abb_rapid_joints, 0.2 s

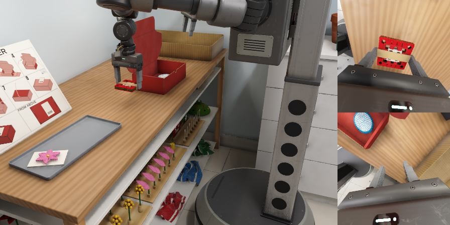R joints 122 34 -113 131 -71 5 -52, 457 -227 963, 21 0 -98, 81 -56 17, 50. L joints 105 38 -115 112 -72 5 72, 486 280 855, 0 1 -100, 100 0 0, 83. Torso joints 661. Base. Camera -152 1227 1283, 40 -81 -44, -90 -44 -1
T_ROB_R: MoveAbsJ [121.8,34.1,-113.0,131.1,-70.8,5.0,-51.7], vmax, fine, tool0;
T_ROB_R: g_MoveTo 50.4;
T_ROB_L: MoveAbsJ [104.7,38.4,-115.0,112.1,-71.7,4.7,71.9], vmax, fine, tool0;
T_ROB_L: g_MoveTo 83.0;
Set_torso [660.7];
Set_base [0.0,0.0,0.0];

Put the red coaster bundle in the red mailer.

T_ROB_R: MoveAbsJ [122.0,34.1,-112.9,131.2,-70.8,5.1,-51.6], vmax, fine, tool0;
T_ROB_L: MoveAbsJ [106.7,28.9,-114.8,113.2,-69.1,7.4,82.9], vmax, fine, tool0;
T_ROB_L: g_MoveTo 70.5;
Set_torso [659.8];
